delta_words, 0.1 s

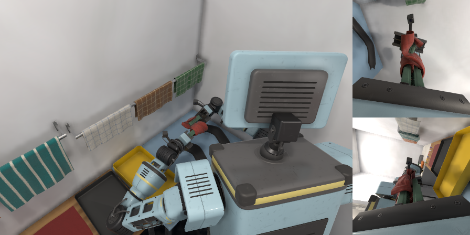R 88 796 771, -70 0 -71, -31 90 30, 9. L 114 796 729, 67 1 75, 30 -92 -25, 4. Base. Camera 1099, 2 70 72, 100 -2 0

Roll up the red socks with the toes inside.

R down 4 away 1 tipnear 1 tipright 1 open 1 L up 2 near 1 tipright 1 open 1 B500500500
